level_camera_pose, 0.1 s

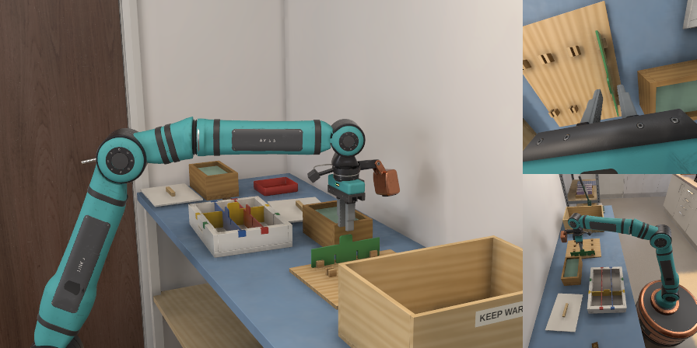R 199 591 1754, 0 100 0, -39 0 92, 28. Base. Camera 703, -1 25 97, 100 3 0
R550648688500600500461500592028 B500500500

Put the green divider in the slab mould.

R550657689500600500461500592028
